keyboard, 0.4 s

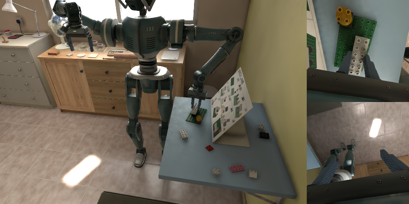R -419 415 1120, 0 100 0, -98 0 20, 110. L 235 811 1065, -6 99 -12, -90 0 45, 30. Base. Camera 862, -3 58 81, 100 4 0

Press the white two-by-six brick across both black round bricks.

L> f12 s1 x30
